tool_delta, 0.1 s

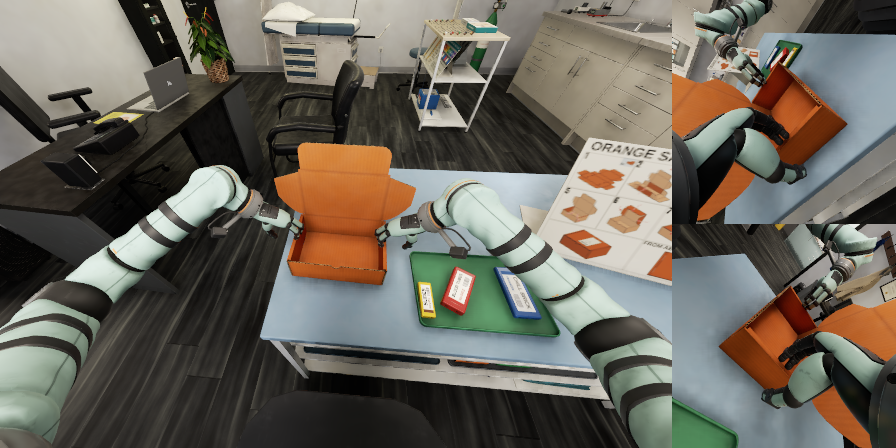R 138 457 325, 1 99 15, -98 -2 20, 42, tips 13 12 104, 18 68 106, 3 65 103. L -137 456 355, 3 99 15, -100 3 2, 42, tips 13 -12 105, 17 -67 105, 3 -66 104. Base. Head 4 40. Camera 543, -1 76 65, 100 1 0

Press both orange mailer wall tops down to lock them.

R497494496503501500502t500500500i500497500m501506505 L497505496497501499501t500500500i502499502m500499502 B500500500 E500500
